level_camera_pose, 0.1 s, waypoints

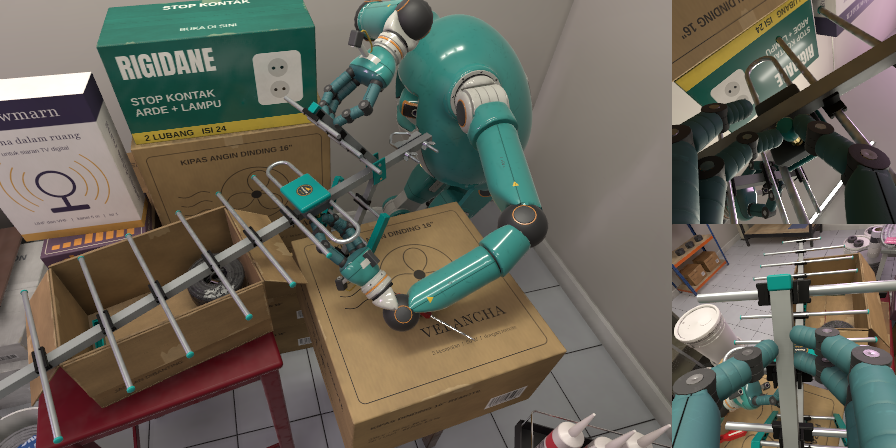R -1 447 678, -61 48 -63, -64 17 75, 9, tips 0 -13 144, 12 13 145, -12 13 145. L -28 644 604, -67 -44 60, -50 -34 -80, 19, tips 0 16 147, 12 -33 147, -12 -8 143. Camera 865, 0 73 68, 100 0 0
R500612419439548437436517575009t500500500i500500500m500500500 L493661401433456560450466420019t500500500i500500500m500500500

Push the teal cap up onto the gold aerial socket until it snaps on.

R500612419440549437435517574000t500527485i500479491m500478490 L493660401433456560450466420004t500485494m500518491
